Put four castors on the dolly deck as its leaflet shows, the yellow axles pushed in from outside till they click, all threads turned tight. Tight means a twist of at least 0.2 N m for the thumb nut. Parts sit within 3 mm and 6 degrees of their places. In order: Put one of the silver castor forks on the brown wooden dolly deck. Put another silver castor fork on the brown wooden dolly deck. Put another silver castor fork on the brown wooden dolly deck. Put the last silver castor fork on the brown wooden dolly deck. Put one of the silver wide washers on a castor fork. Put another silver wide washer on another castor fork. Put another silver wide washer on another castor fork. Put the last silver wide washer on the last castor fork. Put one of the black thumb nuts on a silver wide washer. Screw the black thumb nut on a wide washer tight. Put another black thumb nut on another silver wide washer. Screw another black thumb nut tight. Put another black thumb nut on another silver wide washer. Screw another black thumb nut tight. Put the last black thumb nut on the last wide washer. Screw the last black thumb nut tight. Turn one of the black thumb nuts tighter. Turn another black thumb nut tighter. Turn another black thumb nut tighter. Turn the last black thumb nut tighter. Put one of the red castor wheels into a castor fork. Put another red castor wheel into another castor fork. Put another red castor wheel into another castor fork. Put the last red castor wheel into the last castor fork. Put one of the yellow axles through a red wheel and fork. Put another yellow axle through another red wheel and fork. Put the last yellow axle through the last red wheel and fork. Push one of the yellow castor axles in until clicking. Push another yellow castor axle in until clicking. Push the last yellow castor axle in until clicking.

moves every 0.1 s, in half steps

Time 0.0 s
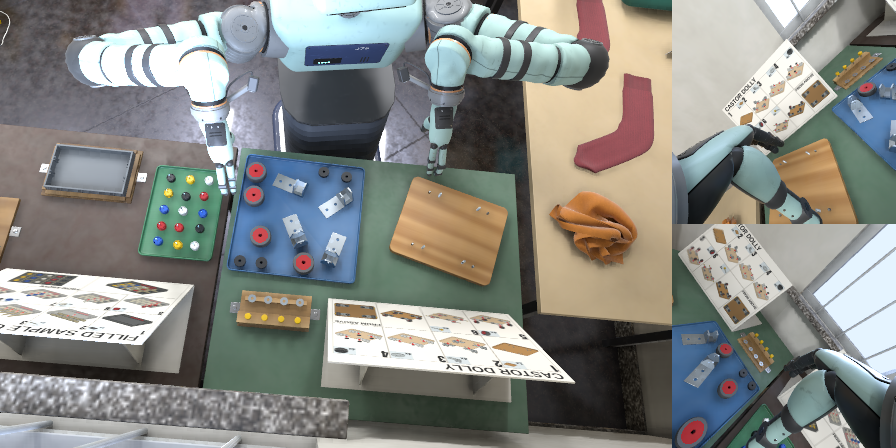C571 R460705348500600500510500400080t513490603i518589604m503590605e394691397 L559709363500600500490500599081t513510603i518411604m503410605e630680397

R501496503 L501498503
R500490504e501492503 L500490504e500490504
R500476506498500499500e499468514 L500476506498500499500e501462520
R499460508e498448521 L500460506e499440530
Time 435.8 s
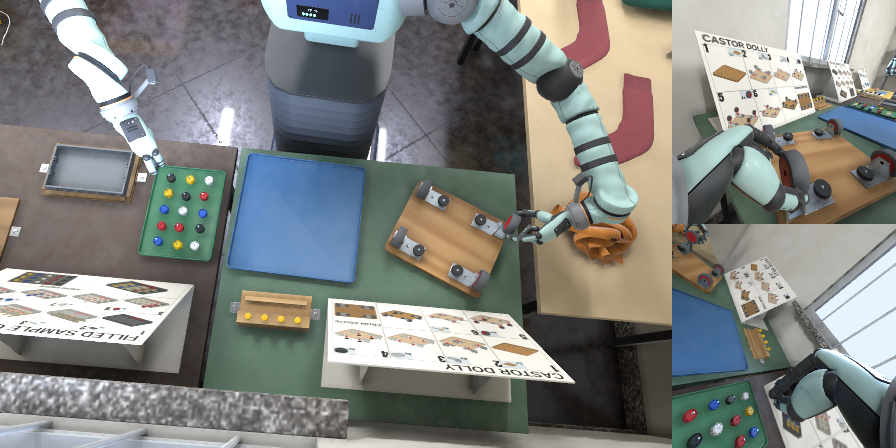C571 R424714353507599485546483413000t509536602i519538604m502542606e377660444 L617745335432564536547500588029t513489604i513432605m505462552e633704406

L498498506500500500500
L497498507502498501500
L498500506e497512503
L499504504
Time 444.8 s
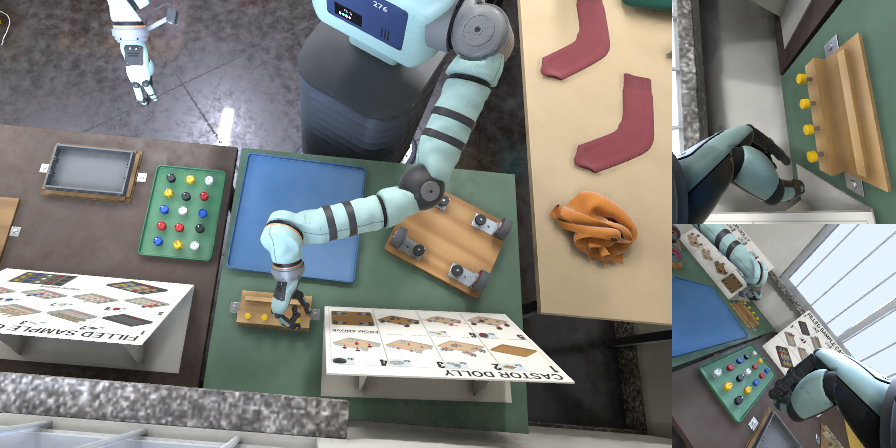C571 R416714392500599483506484402000t509536602i519538604m502542606e411660494 L495748282556574462557499582014t513479605i513442606m505464563e554709343

L490510498
L500500500
hold
L502498501498500499500
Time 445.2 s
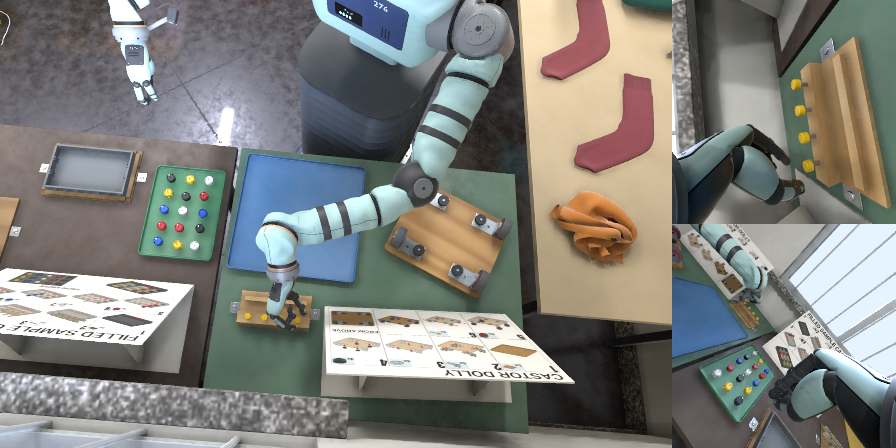C571 R416714392500599483506483402000t509536602i519538604m502542606e411660494 L494749282556573461557500582014t513479605i513442606m505464563e552709344

hold
hold
L503510503
L503524503
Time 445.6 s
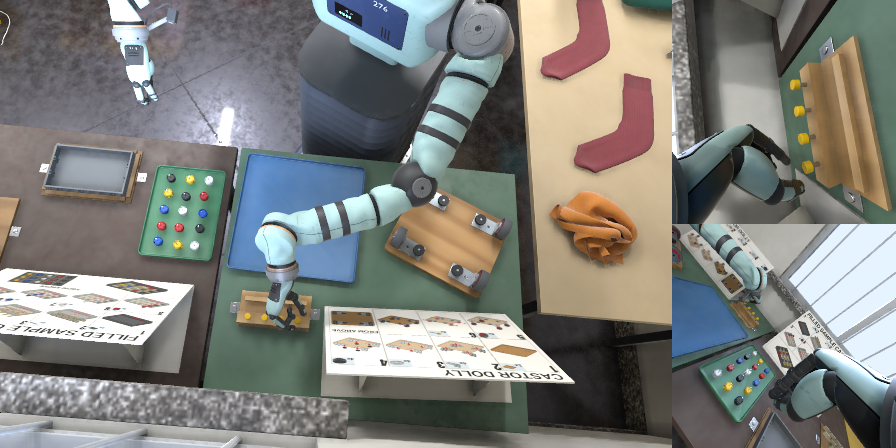C571 R416714392500599483506483402000t509536602i519538604m502542606e411660494 L493751282556573461557500582014t513479605i513442606m505464563e552709344

L501522503
L502514501
L504506501
hold
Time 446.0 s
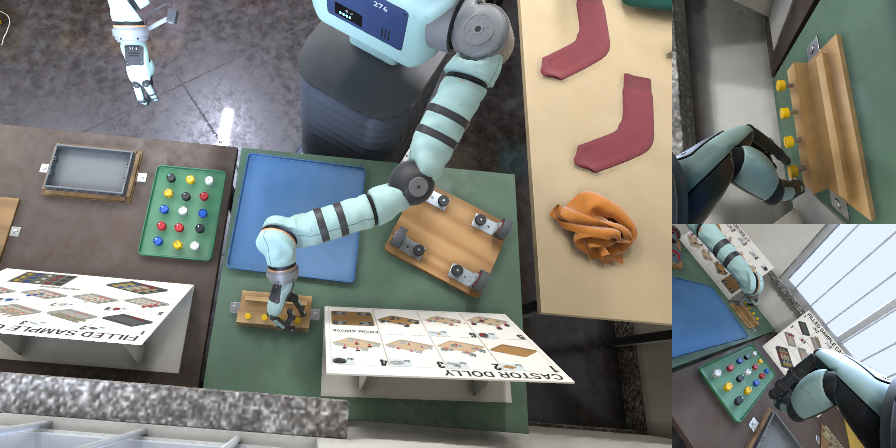C571 R416714392500599483506483402000t509536602i519538604m502542606e411660494 L493755282556573461557500582014t513479605i513442606m505464563e551711345

hold
Lt500496500i500504500
Lt500494500i500506500
Lt500494500i500506500
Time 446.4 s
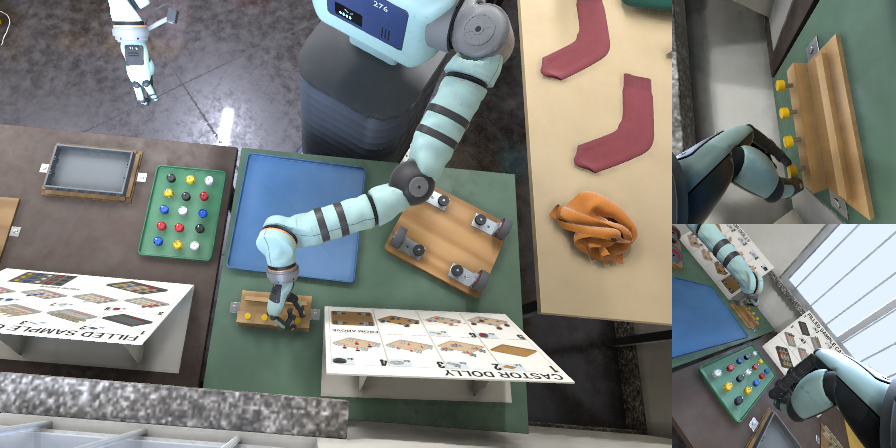C571 R416714392500599483506483402000t509536602i519538604m502542606e411660494 L493755282556573461557500582008t513475605i513446606m505464563e551711345

Lt500495500i500507500
Lt500495500
Lt500496499i501505499m500500499
Lt500492497i501508496m500500498
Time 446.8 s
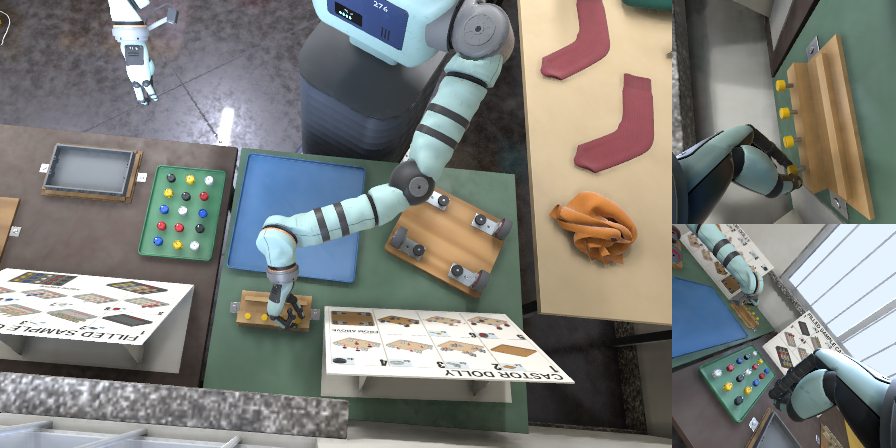C571 R416714392500599483506483402000t509536602i519538604m502542606e411660494 L493755282556573461557500582003t513472605i513450606m505464562e551711345

Lt501490497i502510496m500500497
Lt501490496
Lt501491497m500500497
Lt500495498i500505498
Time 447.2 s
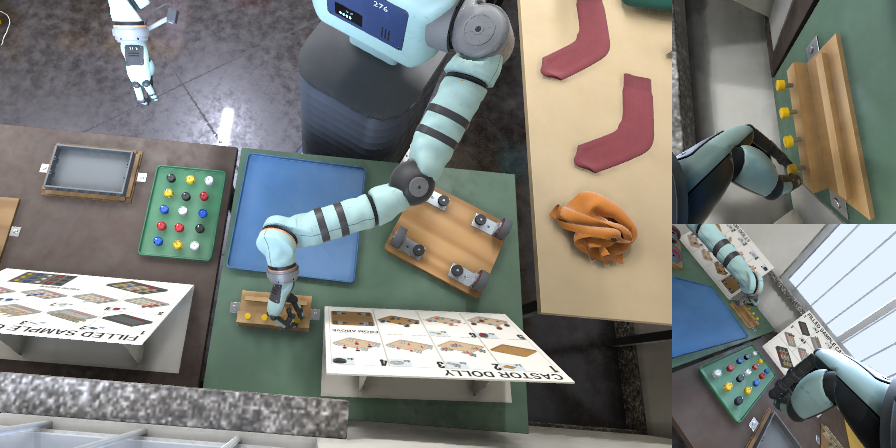C571 R416714392500599483506483402000t509536602i519538604m502542606e411660494 L493755282556573461557500582002t513472604i514451605m505463559e551711345

Lt500496499i500504499m500500497
hold
Lm500500498
L502486501
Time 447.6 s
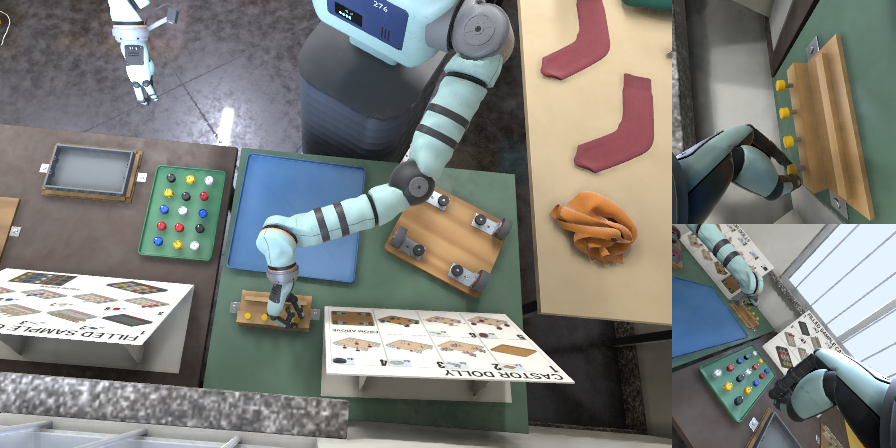C571 R416714392500599483506483402000t509536602i519538604m502542606e411660494 L493755282556573461557500582003t513472604i513450605m506463556e551711345

L504472501
L504462501
L504456501
L509450504501500503500e511484487
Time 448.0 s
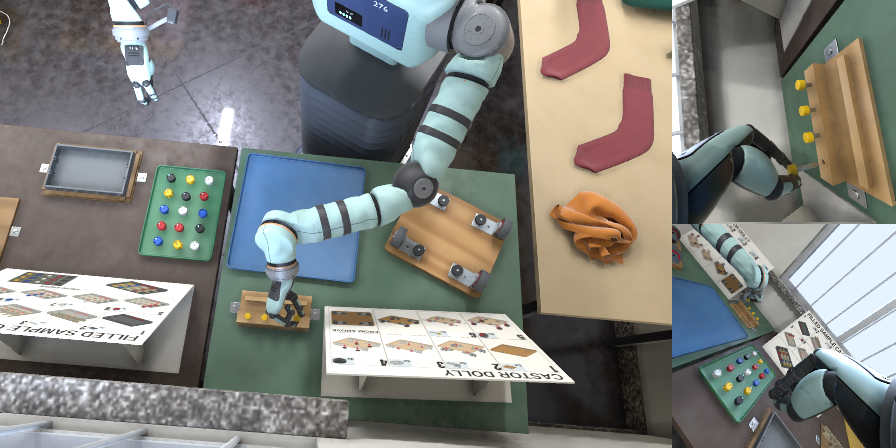C571 R416714392500599483506483402000t509536602i519538604m502542606e411660494 L494747282556573461557500582003t513472604i513450605m506463556e552709344

L519450505504500506500
L546458514508498512500t501495499
L575468523512496518500t501494498i501506498
L594480528516498524500t501493498i501507498m500499499
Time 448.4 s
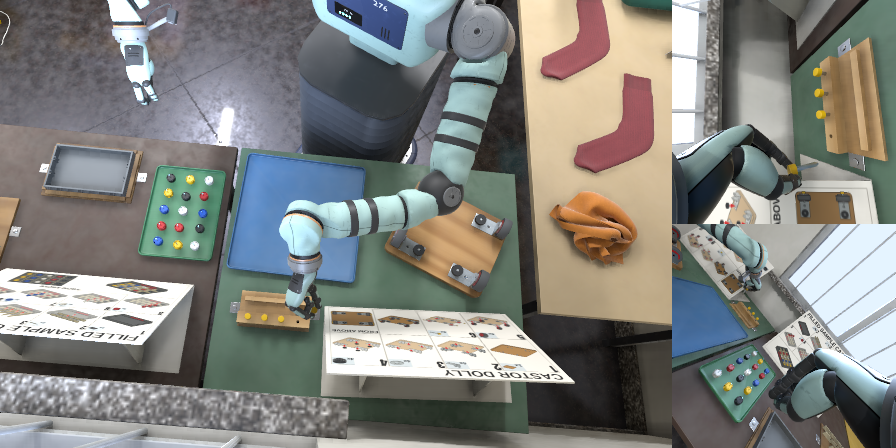C571 R416714392500599483506483402000t509536602i519538604m502542606e411660494 L505739286547582467556501583003t513472604i513450605m506463556e565711340

L606490531518498526500t501492497i501508497m500500498
L610494532518496524500t501491497i502509497m500500498e619522510
L607498533518496524500t501490497i502510496m500500498e620512517
L607500533518496526500
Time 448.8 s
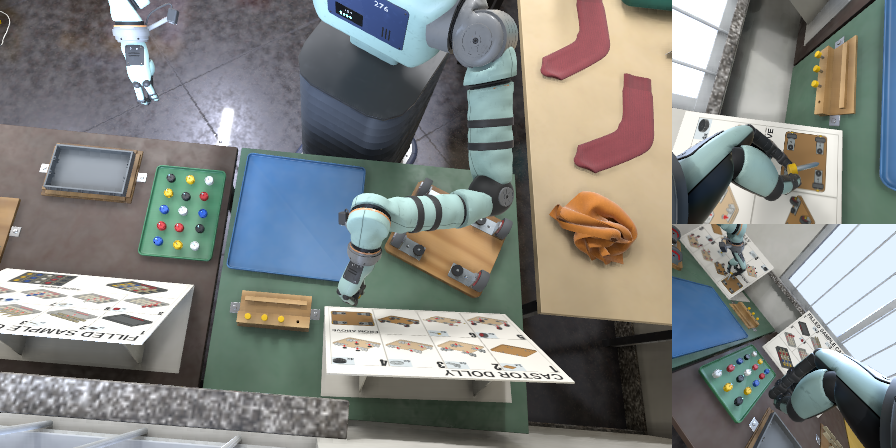C571 R416714392500599483506483402000t509536602i519538604m502542606e411660494 L528739293529593479555501583002t513471604i514451605m506463554e593717343

L609498534519496527500m500499499
L610498532520496525500i501509497
L608498532520496525500
L607498533518496526500
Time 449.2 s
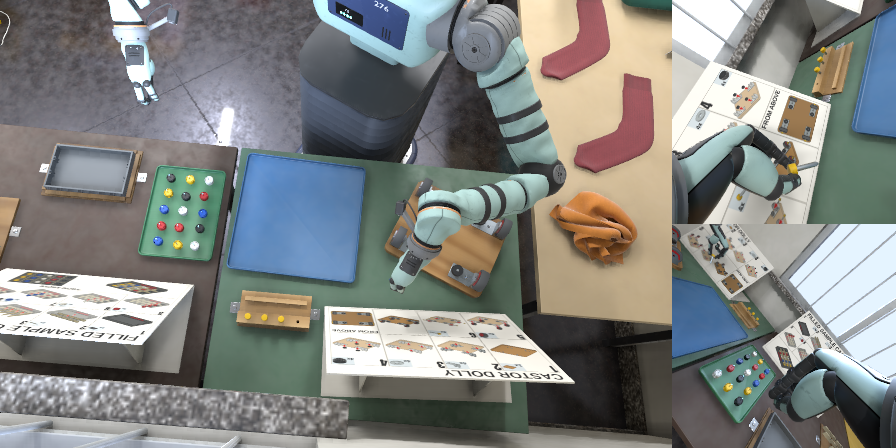C571 R416714392500599483506483402000t509536602i519538604m502542606e411660494 L551738301510599493553501585002t513471604i513451605m506462553e620714353

L607500533518496526500e603484581
L607500533518498526500e590488589
L607498533518498526500e575492594
L609498534518496526500e559498596
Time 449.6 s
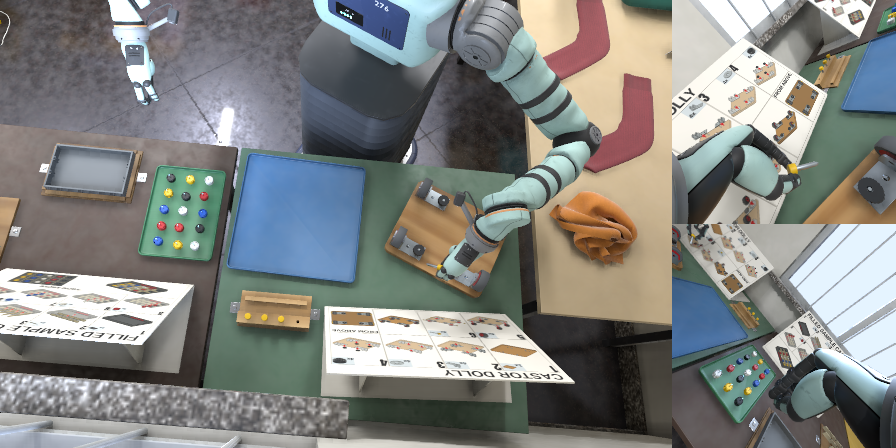C571 R416714392500599483506483402000t509536602i519538604m502542606e411661494 L573738308490599506552500585002t513471604i513451605m506462553e641712372

L609500534517496528500e546502596
L609502534517496528500e535502587
L608502532518496526500e524502576
L608500532518498526500e518500565
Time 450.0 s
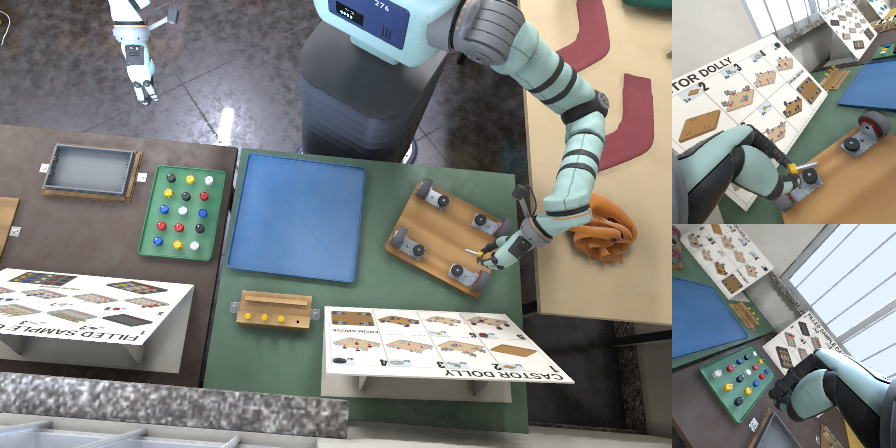C571 R416714392500599483506483402000t509536602i519538604m502542606e411661494 L596739316469593518550500587002t513471604i513451605m506462553e649712392

L609502534517498528500e513498555
L609502534517496528500e510496545
L606506535517496528500
L603522534515498527500
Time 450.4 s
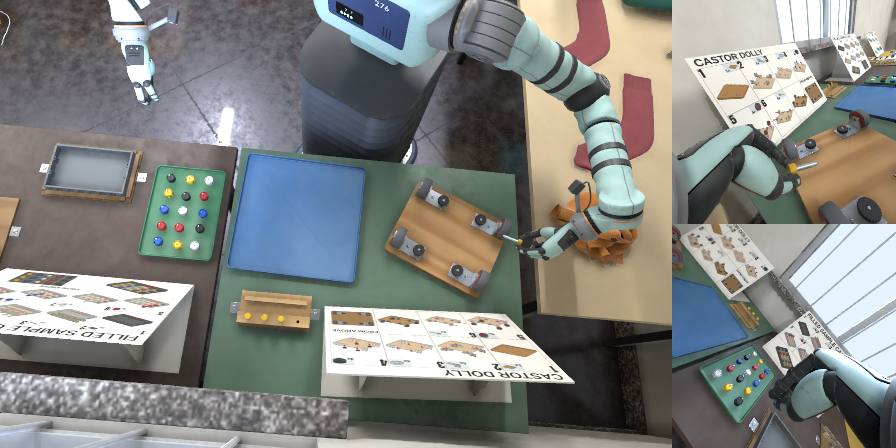C571 R416714392500599483506483402000t509536602i519538604m502542606e411661493 L619740323449582528549501587002t513471604i513451605m506462553e652712403

L593538530516498526500
L565554526515498523500
L535564520512498520500
L511554517508498512500
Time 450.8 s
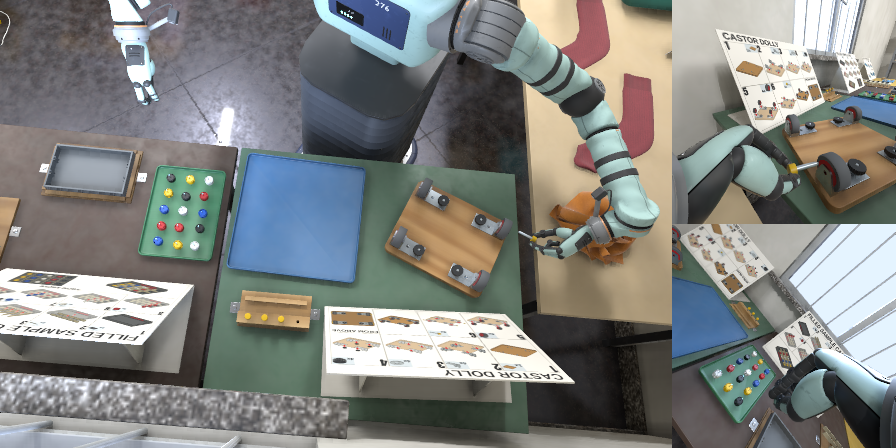C571 R416714391500599483506484402000t509536602i519538604m502542606e411661493 L630751328436569534547500588002t513471604i513451605m506462553e650714402

L494538515
L492518510500500500500t501492498i501508498
Lt501496499i501505499
L499498502t501497499i501504499m500501501
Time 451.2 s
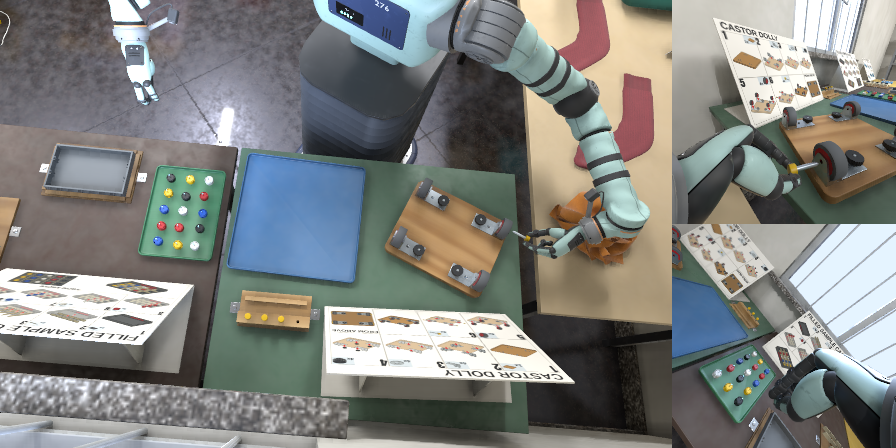C571 R416714392500599483506483402000t509536602i519538604m502542606e411661493 L629755330436568535547500588003t513471604i513450606m506462553e649717403

Lm500501502
hold
Lm500500502
hold
L500496500
hold
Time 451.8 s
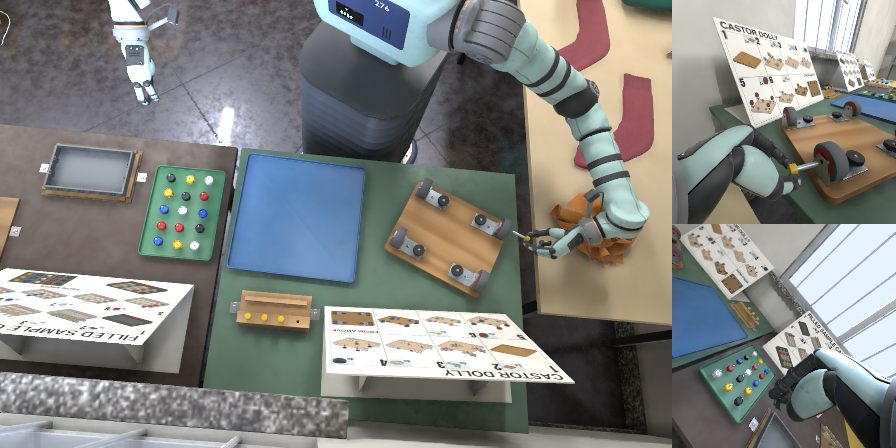C571 R416714392500599483506483402000t509536602i519538604m502542606e411661493 L629755329436568535547500588003t514472604i514450605m506463556e649717403

hold
hold
L499498502501498503500
L499502502503494503500
L499502504501494503500
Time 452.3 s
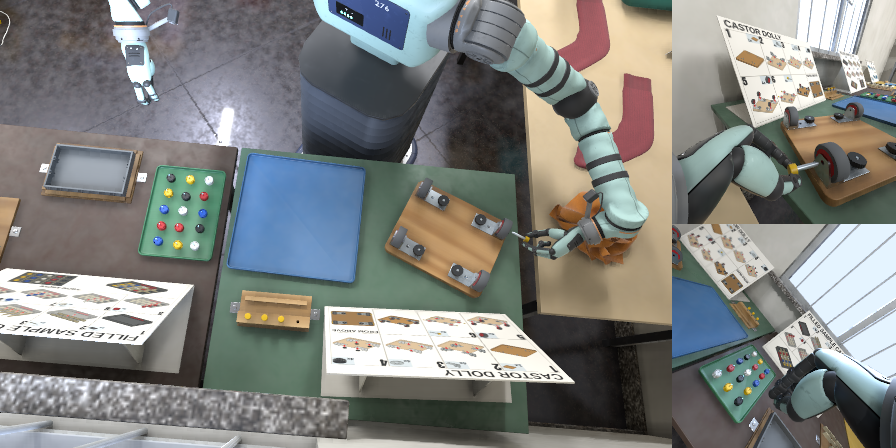C571 R416714392500599483506484402000t509536602i519538604m502542606e411661493 L629756329434567534545500589003t514472604i514450605m506463556e649717403

L493500506499496502500
L491498507
L491496507
L491496507
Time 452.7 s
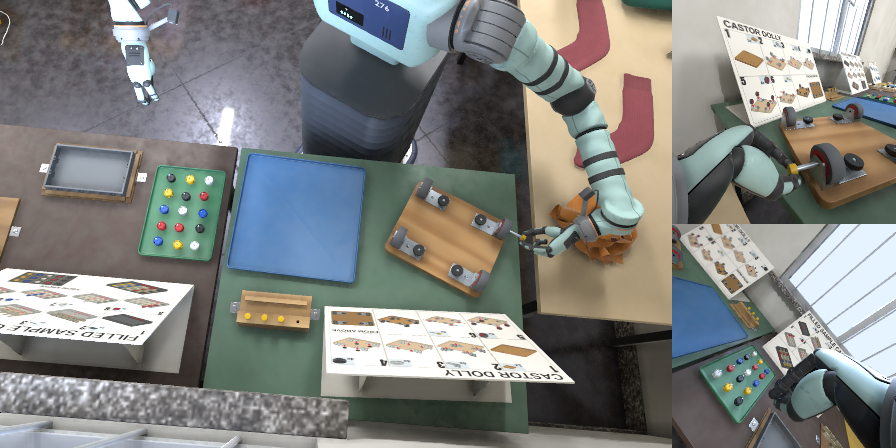C571 R416714392500599483506484402000t509536602i519538604m502542606e411661493 L627756330433567533544500590003t514472604i514450605m506463556e648718405

L489498506
L491498507
L491496507
L491496507
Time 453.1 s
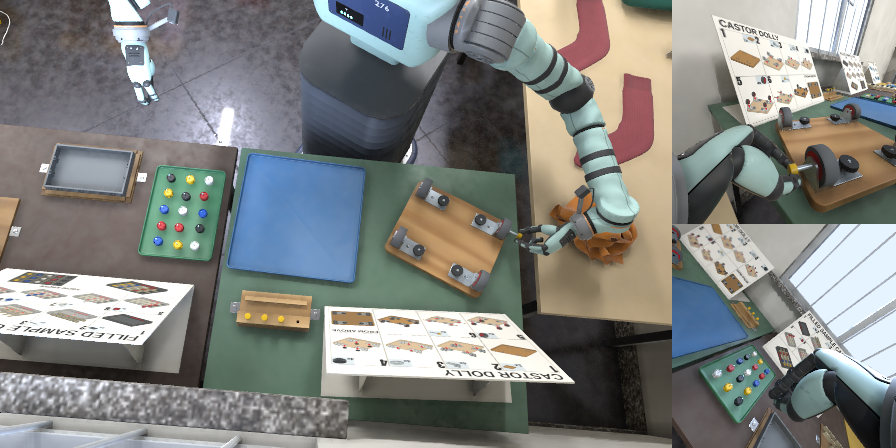C571 R416714392500599483506484402000t509536602i519538604m502542606e411661493 L624756332433567533544500590003t514472604i514450605m506463556e648719407

L491498507
L491498505
L491496505
L489496506
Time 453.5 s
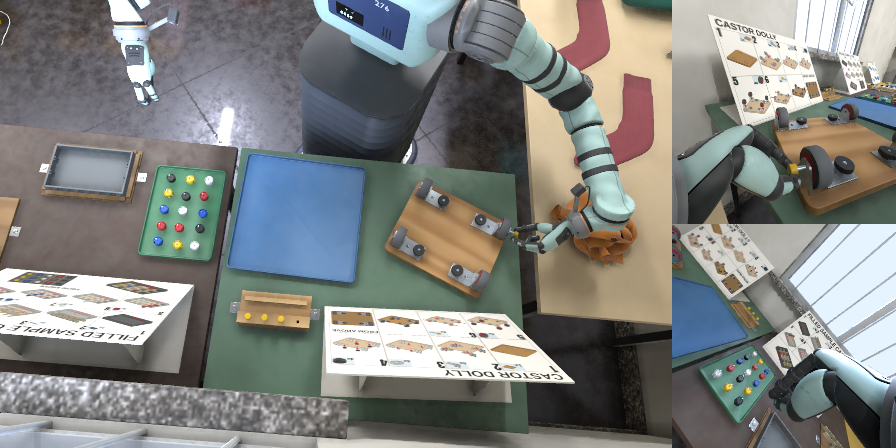C571 R416714392500599483506484402000t509536602i519538604m502542606e411661493 L622756333433567533544500590003t514472604i514450605m506463556e648719408

L489498506
L491498507
L493498506
hold
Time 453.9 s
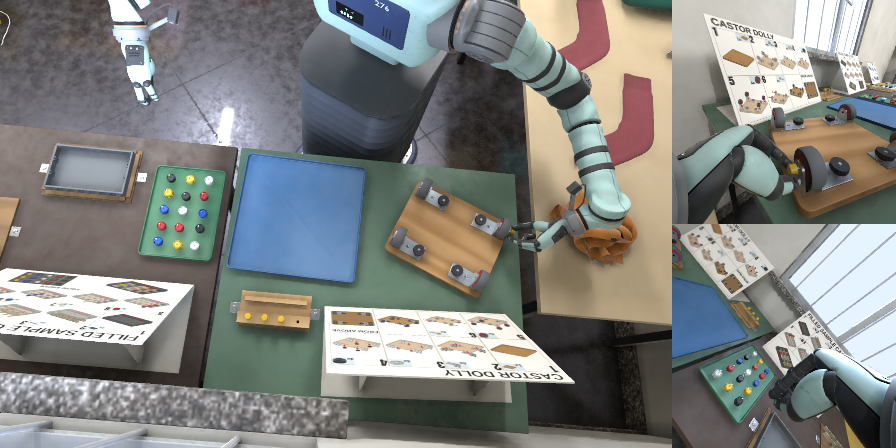C571 R416714392500599483506484402000t509536602i519538604m502542606e411661493 L620756334433567533544500590003t514472604i514450605m506463556e647720410

hold
Lt500496499
Lt500498500i500502500
Lt500501500i500499500
Lt500501500i500499500
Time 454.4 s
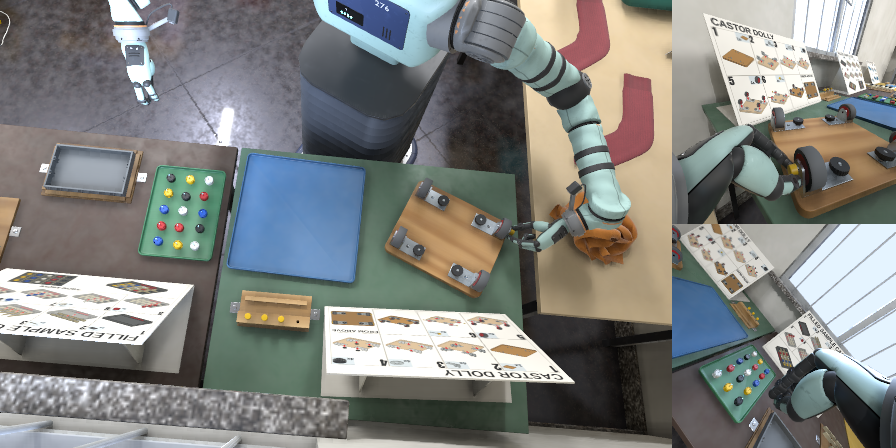C571 R416714392500599483506483402000t509536602i519538604m502542606e411661493 L620756334433566533544500590005t513473604i514449606m506463556e647720410

Lt500502500i500498500
Lt500502500i500497500
Lt501504500i500496500
Lt500503500i499495500m500500502
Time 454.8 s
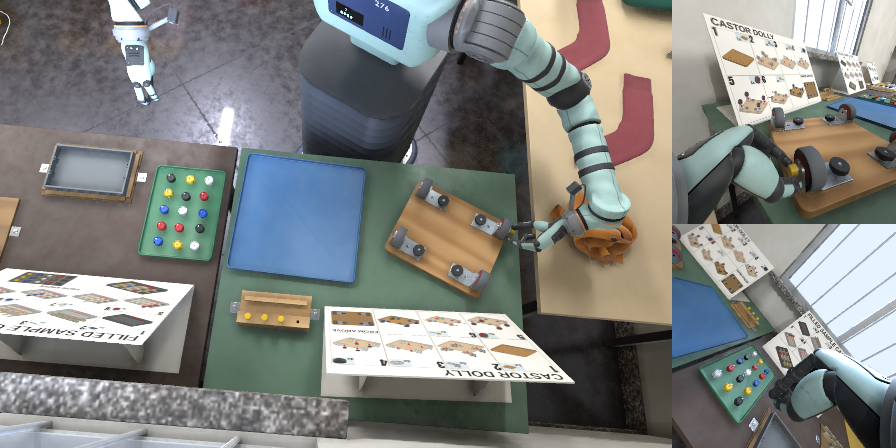C571 R416714392500599483506484402000t509536602i519538604m502542606e411661493 L620756334433566533544500590009t514476604i514446606m506463556e647720410

Lm500501504
Lm500501504
Lm500500504
Lt499501500m500500502
L502496501m500500502
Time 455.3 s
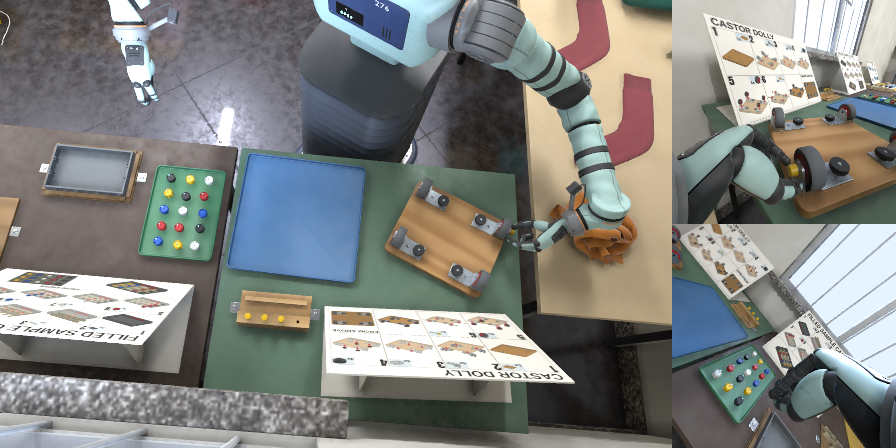C571 R416714392500599483506484402000t509536602i519538604m502542606e411661493 L620756334433566533544500590012t513477604i513443606m506464561e647720410

L510480497t499502500
L516460491t500501500
L500444489498502495500t500501500
L474438485494504489500e513478494
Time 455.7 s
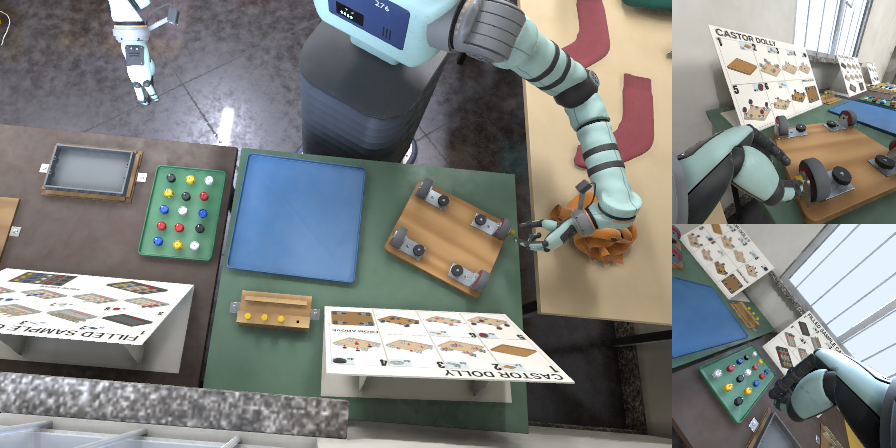C571 R416714392500599483506484402000t509536602i519538604m502542606e411661493 L622749332434568533545500590013t513479604i513443606m506464562e650716409

L440454478490506481500e503494488
L413476470486506475500
L399490467485508473500
L395494465483508472500
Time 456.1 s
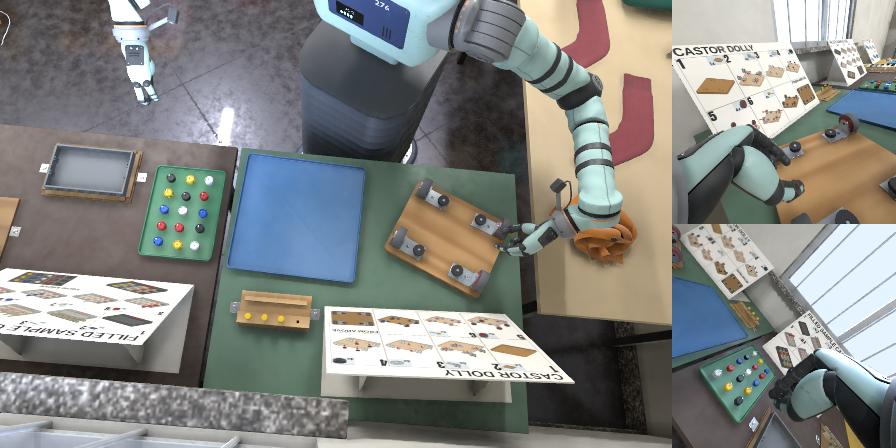C571 R416714392500599484506484402000t509536602i519538604m502542606e411661493 L605743325450581529549500587013t513479604i513443606m506464562e650715404

L395494465481508471500e488508444
L397494466481508471500e484506431
L397494468481508473500e479500421
L395494467481508473500e472498414
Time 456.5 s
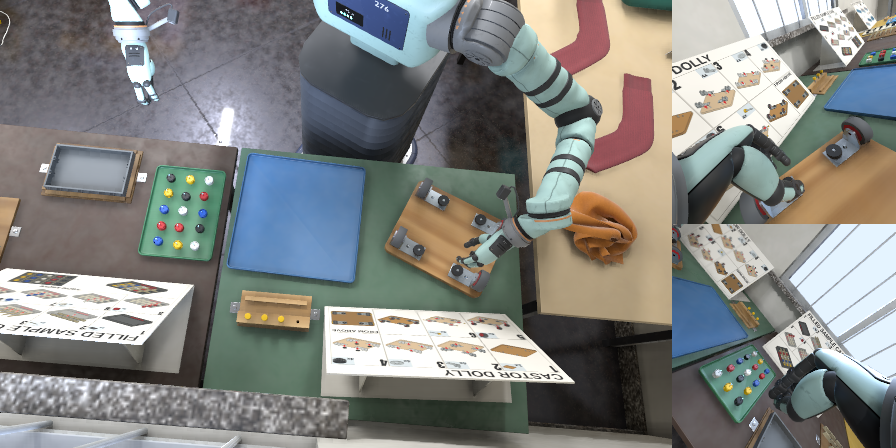C571 R416714392500599484506484402000t509536602i519538604m502542606e411661493 L582743317471594520555500584013t513479604i513443606m506464562e647715389

L395494467481508473500e459500407
L397494466481508473500e447502404
L397496466478508474500e434506405
L395496467478510474500e420510408
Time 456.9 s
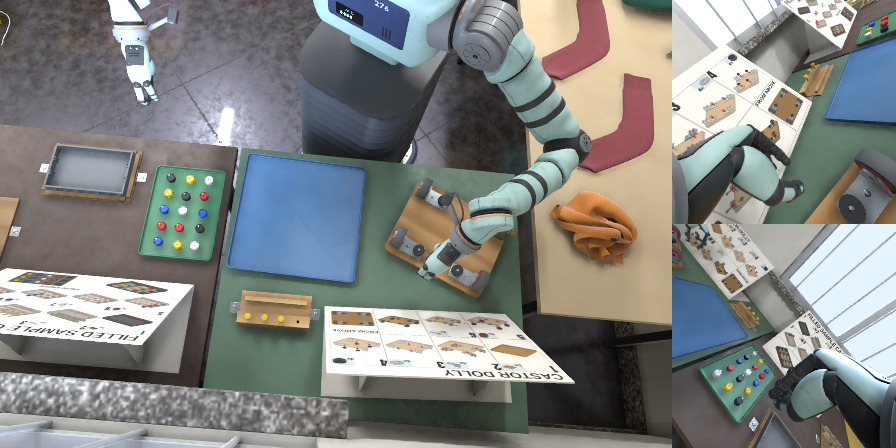C571 R416714392500599484506484402000t509536602i519538604m502542606e411661493 L560743309492600506560500580013t513479604i513443606m506464562e635716368

L397496468480510475500e407514414
L397496468478508474500e396516425
L395496467478508474500e388516435
L395496467477510476500
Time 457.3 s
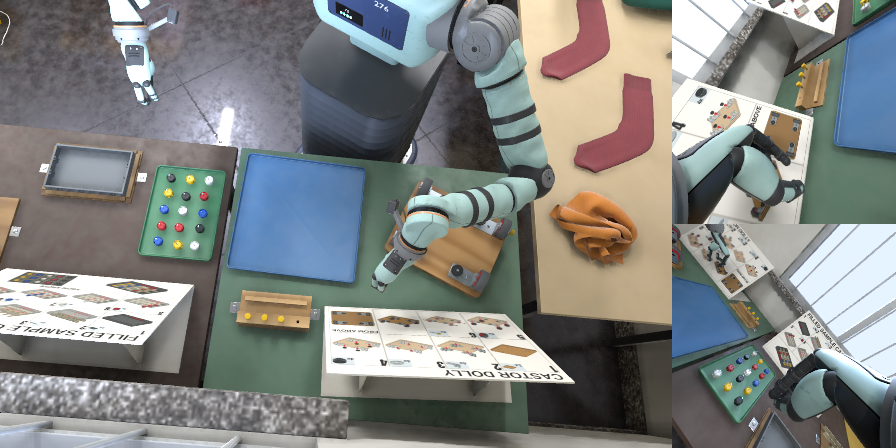C571 R416714392500599484506484402000t509536602i519538604m502542606e411660494 L537743301512599490565499576013t513479604i513443606m506464562e613718351

L397498468475510475500
L397498468475508475500
L396498470475508475500
L396498470475510477500
